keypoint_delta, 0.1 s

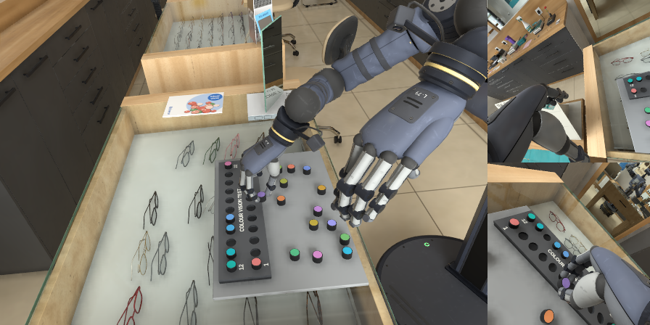R -9 571 627, -2 100 -1, -95 -2 -31, 14, tips 15 32 125, 24 62 126, 7 61 126, -10 40 62, -22 39 56. L 142 319 348, 0 100 0, 89 0 46, 96, tips 15 12 123, 21 -106 124, 4 -106 125, -13 -107 122, -28 -104 102. Base. Camera 1435, -5 61 79, 100 9 0

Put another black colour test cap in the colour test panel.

R459501532486499495512500505t501507498i499497499m500496499r500500500l500500500 L500500500 B500500500
